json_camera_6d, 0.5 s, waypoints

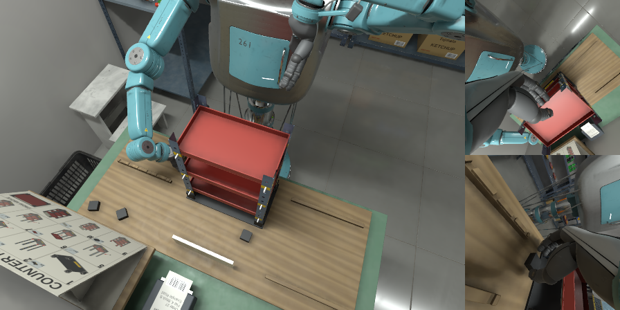R -156 37 1025, 36 67 65, 57 -71 41, 43, tips 15 18 124, 24 76 125, 7 75 125. L 123 -165 641, -40 90 17, -22 9 -97, 16, tips 15 -31 125, 24 -62 125, 6 -62 125. Base. Camera 1785, -1 -51 -86
{"right": {"position": [-0.156, 0.037, 1.025], "rotation": [-0.736, -0.225, 0.639, 0.575, -0.706, 0.414], "gripper": 0.043, "thumb": [0.015, 0.018, 0.124], "index": [0.024, 0.076, 0.125], "middle": [0.007, 0.075, 0.125]}, "left": {"position": [0.123, -0.165, 0.641], "rotation": [0.891, 0.424, -0.160, -0.216, 0.086, -0.973], "gripper": 0.016, "thumb": [0.015, -0.031, 0.125], "index": [0.024, -0.062, 0.125], "middle": [0.006, -0.062, 0.125]}, "base": [0.000, 0.000, 0.000]}

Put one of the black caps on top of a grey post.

{"right": {"position": [-0.150, 0.048, 1.036], "rotation": [-0.736, -0.226, 0.638, 0.576, -0.705, 0.415], "gripper": 0.042, "thumb": [0.015, 0.019, 0.124], "index": [0.024, 0.074, 0.125], "middle": [0.007, 0.074, 0.125]}, "left": {"position": [0.123, -0.165, 0.641], "rotation": [0.891, 0.425, -0.160, -0.215, 0.086, -0.973], "gripper": 0.016, "thumb": [0.015, -0.030, 0.124], "index": [0.024, -0.062, 0.125], "middle": [0.006, -0.063, 0.125]}, "base": [0.000, 0.000, 0.000]}
